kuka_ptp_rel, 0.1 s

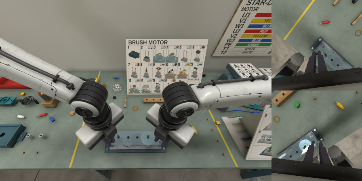R joints 81 33 -93 129 78 -89 141, 302 -94 73, 0 -1 -100, -69 -72 0, 18. L joints 114 23 -126 130 93 -57 149, 301 97 75, 0 0 -100, 77 -64 0, 8. Torso joints 384. Base. Head 0 48. Camera 148 0 531, 67 0 -74, 0 -100 0

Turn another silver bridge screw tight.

R: PTP_REL {A1 0.02, A2 -0.07, A3 0.00, A4 -0.02, A5 0.02, A6 -0.02, A7 0.04}
R: GRIP(20.8)
L: PTP_REL {A1 0.00, A2 0.07, A3 -0.02, A4 0.04, A5 -0.04, A6 0.01, A7 -0.01}
L: GRIP(0.4)
